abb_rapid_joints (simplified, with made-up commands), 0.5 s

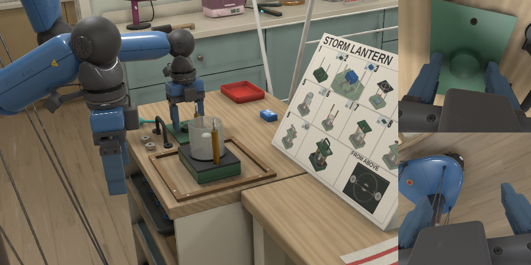R joints 27 -13 128 0 -114 -27, 312 -334 160, 1 0 -100, 0 -100 0, 94. L joints -8 4 86 0 -90 -67, 457 163 28, 0 0 -100, -97 -25 0, 59. Torso joints 841. Base. Camera 404 -1068 539, 6 91 -40, 99 -10 -8
T_ROB_R: MoveAbsJ [27.1,-13.1,127.9,0.0,-114.2,-27.2], v10, fine, tool0;
T_ROB_R: g_MoveTo 94.0;
T_ROB_L: MoveAbsJ [-8.0,4.1,86.2,-0.1,-90.3,-67.3], v10, fine, tool0;
T_ROB_L: g_MoveTo 59.5;
Set_torso [841.4];
Set_base [0.0,0.0,0.0];

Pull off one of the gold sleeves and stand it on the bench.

T_ROB_R: MoveAbsJ [27.1,-13.0,127.8,0.1,-114.2,-27.2], v10, fine, tool0;
T_ROB_L: MoveAbsJ [-13.8,5.9,95.8,-0.1,-101.7,-61.5], v200, fine, tool0;
T_ROB_L: g_MoveTo 30.4;
Set_base [0.0,-0.1,0.0];
